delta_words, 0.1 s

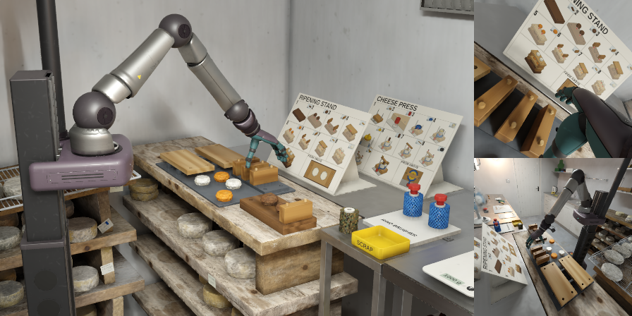R 93 677 2111, 3 100 2, 85 -3 52, 96, tips 15 -20 119, 21 114 120, 4 114 121, -13 114 117, -28 110 98. Base. Camera 768, 0 30 95, 100 0 0

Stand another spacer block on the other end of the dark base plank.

R down 13 near 1t499500500i500501500m500500500r500500500l500501499 B500500500
